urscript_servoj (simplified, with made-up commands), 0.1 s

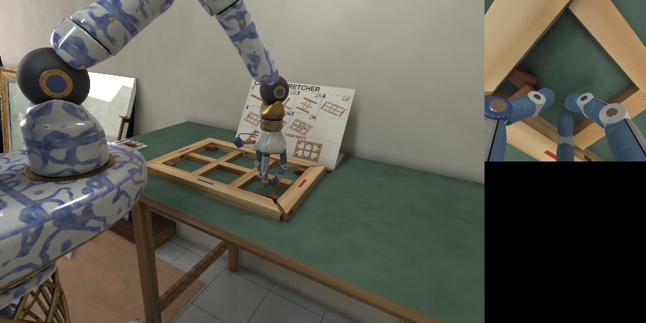R joints 25 45 -9 102 10 34 -55, 455 -253 45, -1 0 -100, 97 26 -1, 17, tips 0 -21 147, 7 4 147, -18 10 149. Torso joints 589. Base. Camera -218 -581 404, 79 49 -38, 54 -84 3
servoj([0.4396, 0.7779, -0.1582, 1.7827, 0.1803, 0.6007, -0.9630])
rq_move(225)
set_thumb([0.000, -0.021, 0.147])
set_index([0.007, 0.004, 0.147])
set_middle([-0.018, 0.010, 0.149])
set_torso([0.589])
set_base([0.000, 0.000, 0.0000])

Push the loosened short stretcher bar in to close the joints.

servoj([0.4633, 0.7859, -0.1479, 1.7958, 0.1850, 0.5790, -0.9845])
rq_move(224)
set_index([0.007, 0.005, 0.147])
set_base([0.000, 0.000, -0.0001])
